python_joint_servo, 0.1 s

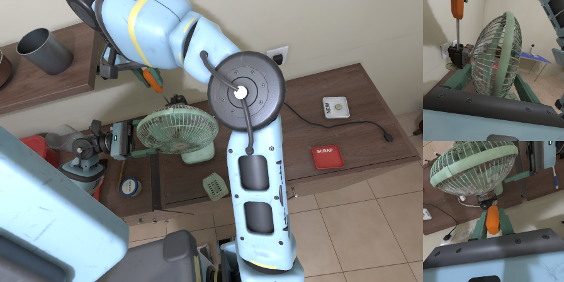R joints 148 17 -111 63 124 -97 56, 566 -137 406, 0 -1 -100, 24 97 -1, 25. L joints 68 17 -40 95 -70 59 -53, 480 -63 281, -13 -99 -7, -99 13 0, 93. Torso joints 443. Base. Camera 170 -266 786, 42 6 -91, -26 -95 -18
right.servo_j([2.581, 0.293, -1.943, 1.108, 2.161, -1.696, 0.978])
right.gripper.move(0.025)
left.servo_j([1.188, 0.302, -0.700, 1.665, -1.224, 1.022, -0.932])
left.gripper.move(0.093)
torso.move(0.443)
base.move(0.000, 0.000, 0.000)

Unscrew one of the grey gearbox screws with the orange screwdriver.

right.servo_j([2.612, 0.273, -2.021, 1.099, 2.222, -1.666, 1.429])
right.gripper.move(0.000)
left.servo_j([1.186, 0.302, -0.701, 1.664, -1.226, 1.020, -0.933])
left.gripper.move(0.092)
